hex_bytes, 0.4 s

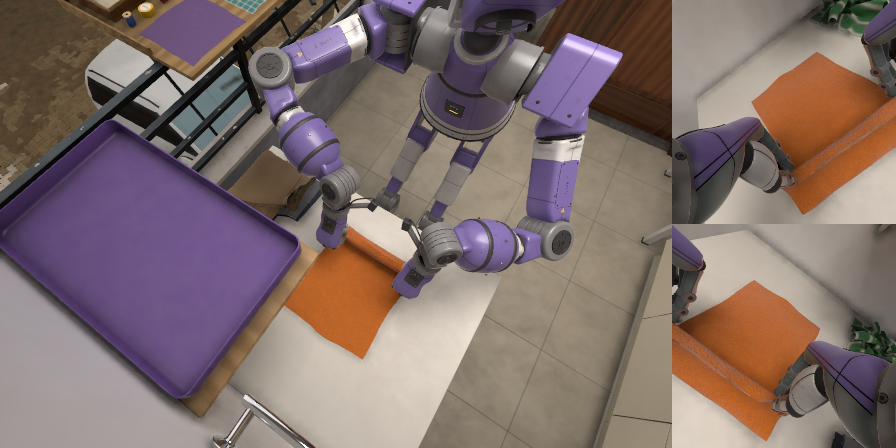R 4 875 347, 21 93 29, -49 35 -80, 1, tips 16 35 126, 21 51 126, 4 51 126, -13 47 122. L 170 875 235, 19 93 30, 57 -36 74, 0, tips 16 -38 125, 22 -52 126, 4 -50 125, -12 -47 122. Base. Camera 1739, -1 92 40, 100 1 0

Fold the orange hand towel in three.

7F297688185E822821FFF8008008008008008008008008008008008007F069E8837A181D7DBFFF800800800800800800800800800800800800800800800
